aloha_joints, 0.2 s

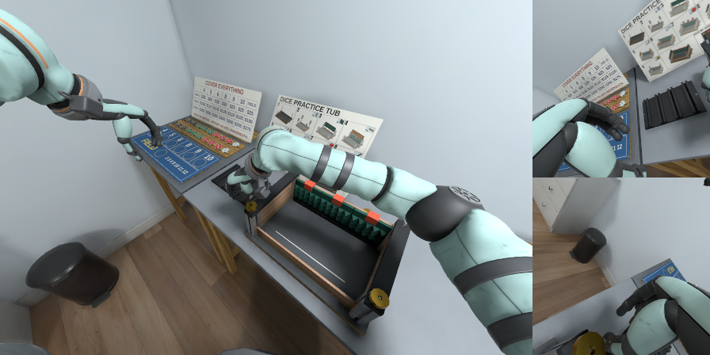R joints 91 18 -61 82 100 -75 22, 470 161 150, 0 0 -100, 19 98 0, 12, tips 12 25 103, 12 64 106, 6 36 62. L joints 54 102 -9 122 125 -100 75, 430 333 321, 0 0 -100, -100 0 0, 40, tips 13 -13 105, 20 -65 106, 6 -66 106. Torso joints 209. Base. Camera 170 21 517, 72 17 -67, 20 -98 -3
[0.938, 1.787, -0.163, 2.129, 2.180, -1.745, 1.316, 0.50, 0.013, -0.013, 0.105, 0.020, -0.065, 0.106, 0.006, -0.066, 0.106, 1.594, 0.322, -1.062, 1.438, 1.754, -1.308, 0.384, 0.15, 0.012, 0.025, 0.103, 0.012, 0.064, 0.106, 0.006, 0.036, 0.062, 0.209, 0.000, 0.000, 0.000]

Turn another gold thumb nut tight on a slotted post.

[0.938, 1.790, -0.161, 2.131, 2.182, -1.745, 1.317, 0.50, 0.013, -0.013, 0.105, 0.020, -0.065, 0.106, 0.006, -0.066, 0.106, 1.578, 0.357, -1.056, 1.479, 1.770, -1.316, 0.370, 0.24, 0.010, 0.017, 0.104, 0.012, 0.064, 0.106, 0.006, 0.036, 0.062, 0.209, 0.000, 0.000, 0.000]
